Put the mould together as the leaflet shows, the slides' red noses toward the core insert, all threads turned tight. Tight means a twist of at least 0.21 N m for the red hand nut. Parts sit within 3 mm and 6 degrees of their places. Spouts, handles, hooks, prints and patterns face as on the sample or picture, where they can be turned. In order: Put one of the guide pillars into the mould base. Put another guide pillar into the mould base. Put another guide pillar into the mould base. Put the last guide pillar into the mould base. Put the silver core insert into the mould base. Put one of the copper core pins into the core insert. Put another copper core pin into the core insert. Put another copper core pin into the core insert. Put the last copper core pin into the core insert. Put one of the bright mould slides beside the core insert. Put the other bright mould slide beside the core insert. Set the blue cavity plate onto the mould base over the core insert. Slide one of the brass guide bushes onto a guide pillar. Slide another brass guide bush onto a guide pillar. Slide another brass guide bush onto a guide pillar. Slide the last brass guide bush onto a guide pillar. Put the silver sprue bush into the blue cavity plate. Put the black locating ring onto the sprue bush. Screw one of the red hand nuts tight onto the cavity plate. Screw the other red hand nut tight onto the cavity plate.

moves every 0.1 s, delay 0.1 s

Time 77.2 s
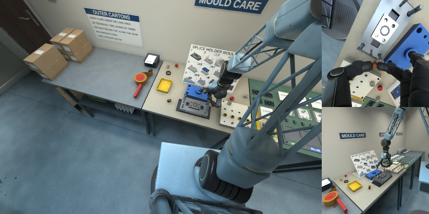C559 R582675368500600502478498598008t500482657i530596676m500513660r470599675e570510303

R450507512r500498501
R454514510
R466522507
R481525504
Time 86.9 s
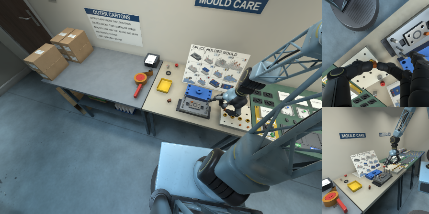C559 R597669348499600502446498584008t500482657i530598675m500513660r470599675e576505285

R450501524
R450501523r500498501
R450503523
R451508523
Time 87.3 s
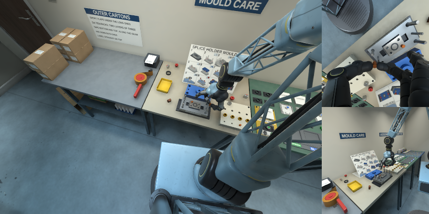C559 R576669358499600502446498584008t500482657i530594676m500513660r470598675e571506291

R456519521
R462529517
R475534512
R488532506
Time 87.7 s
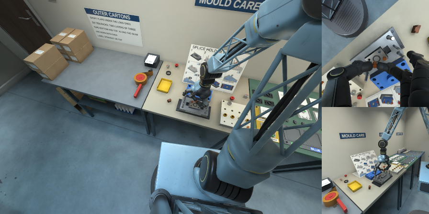C559 R559678366499600501446498584008t500482657i530594676m500513660r470597676e567511307

R497520501501500501500
hold
hold
hold
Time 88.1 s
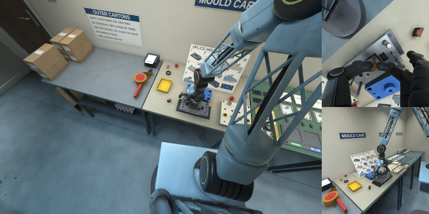C559 R557685367499600502446497584008t500482657i530594676m500513660r470597676e568514312

R501503501499500499500
R501505501498500498500
R501507501
R500507500
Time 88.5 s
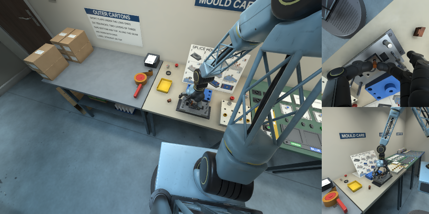C559 R557686367500600500446500584008t500482657i530594676m500513660r470597676e567515314

R501506500
R500504500
R500503500
hold
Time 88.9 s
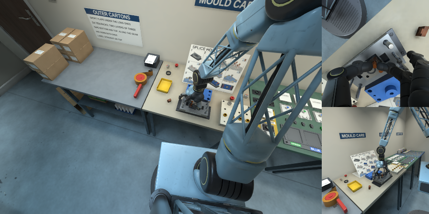C559 R557688367500600500446500584007t500482656i530594676m500513660r470597676e566516316

hold
Rt500503499m500494497r500499500
R501500499t500501500m500498499
R501498499t500499500m500500501r500501500
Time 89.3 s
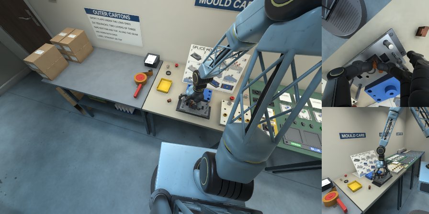C559 R557688367500600501446500584008t500482656i530594676m500513660r470596676e566516316

R500496500m500501500r500501500
R500489500t500499500
R500483500t500499500
R500486500t500496500i500509496m500505500r500508496
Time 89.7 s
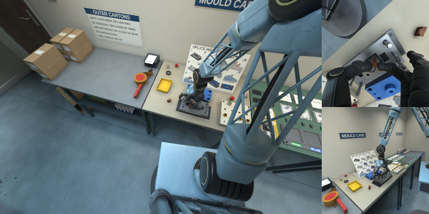C559 R558684367500600501446500584010t500481657i530594676m500514660r470597676e566513312

R500495500t500497501i500519490r500515491
Rt500498501r500516490
Rt500500501i500519488r500514491
Rt500503501i500515488m500498500r500516488
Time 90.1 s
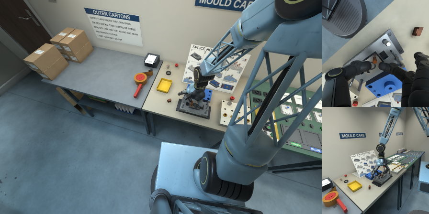C559 R558683367500600500446500584018t500478657i530614666m500519660r470613666e567513311

R500501500t500506501m500495500
R500502500501500501500t500506500m500495500
R500502500t500505500m500495500
R501502499t500504500m500495500
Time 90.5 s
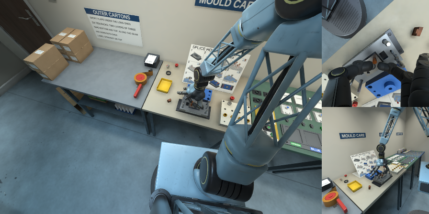C559 R557683367499600501446499584007t500483658i530619662m500514660r470624657e567513311

R500503500t500503500m500495500
R500504500t500504500m500495500
R500508500t500504500m500495500
R500512499t500505500
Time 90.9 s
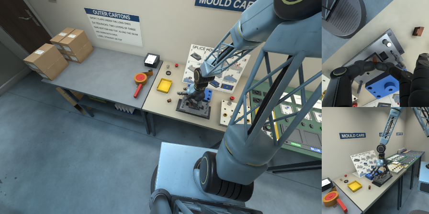C559 R558685367499600501446499584000t500488658i530619662m500509660r470624657e567514313

R500515499t500502498i500505496m500494497
R500516499t500509494i500502498m500483489r500497503
R500516500t500515490i500498502m500474481r500493506
R500519500t500517490i500493505m500472480r500492506
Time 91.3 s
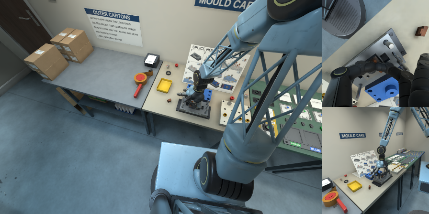C559 R558689367499600502446498584000t500489654i530619662m500506656r470622659e567516316

R499518500i500493505m500473484r500492506
Rt500516494i500493505r500492506
Ri500492505r500492505
Ri500492505r500492505
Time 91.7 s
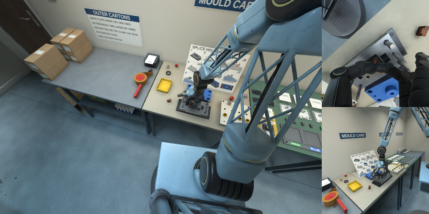C559 R558689367499600502446498584000t500490652i530610668m500506654r470612667e567516317

R499514500t500516494m500474487r500494504
R499504500t500509498i500502499m500483493r500502499
R499492500t500496503i500513491m500501502r500511492
R499485500t500487505i500518486m500515505r500515489
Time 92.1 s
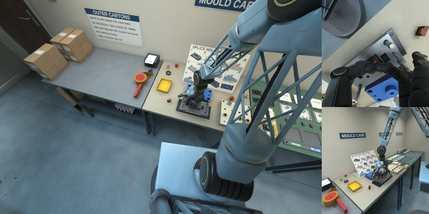C559 R558687366499600501446498584000t500488655i530609669m500506657r470610668e567515314

R501479499t500487504i500515488m500517503r500514489
R511477495500502500500t500490502
R524478490500505500500i500504497
R537484484500508500500
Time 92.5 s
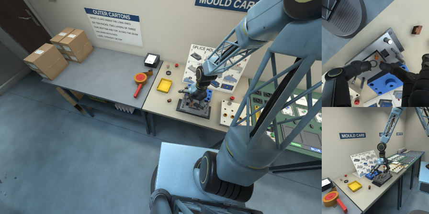C559 R562679365500600502449498586022t500477658i530624657m500522660r470624657e569510304

R544493480500509500500
R548500478500510500500
R549504478500511500500
R549505478500511500500
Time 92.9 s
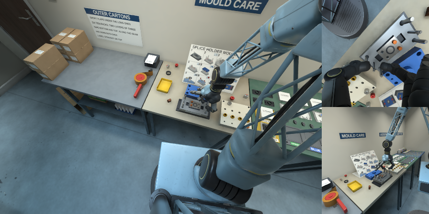C559 R584678355499600502464497593024t500476658i530625657m500523660r470624657e575508297

R549505478500510500500
R549505478500510499500
R549505479500509499500
R548505479500506499500
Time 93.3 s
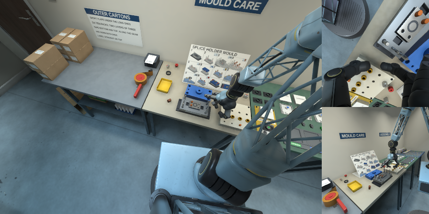C559 R601679347499600503475497597024t500476658i530625657m500523660r470624657e583508294

R549505478
R548506478
R548507479
R548510479
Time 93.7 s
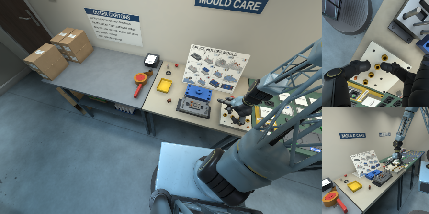C559 R622682338499600503477497597024t500476658i530625657m500523660r470624657e593510291

R545514479
R534519484
R522522490
R510515496
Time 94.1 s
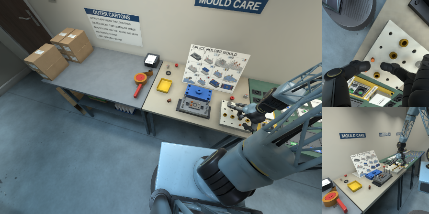C559 R637690331499600503477497597024t500476658i530625657m500523660r470624657e606515292

hold
hold
hold
R500500500
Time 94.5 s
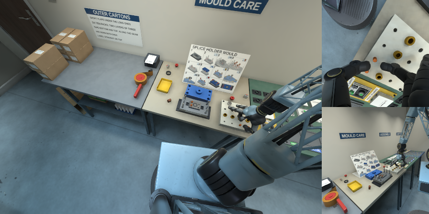C559 R637690331500600503477497597024t500476658i530625657m500523660r470624657e607516293

hold
R499500499
hold
hold
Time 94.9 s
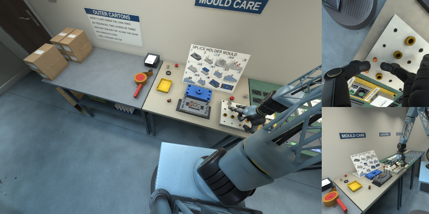C559 R637691331500600503477497597024t500476658i530625657m500523660r470624657e606516293

hold
R499510501500501501500t500504500m500497500
R498519501t500506500m500495500
R499519501
R500512500m500495500
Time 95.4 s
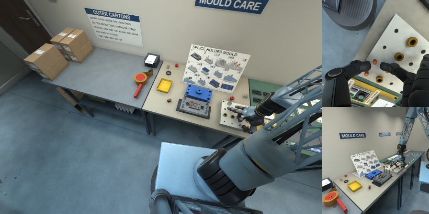C559 R636696331499600503478497598017t500479658i530625657m500520660r470624657e610519296

Rt500503500m500495500
R500502500m500495500
Rt500499501m500499500
Rt500499500i500499501m500498499r500499501
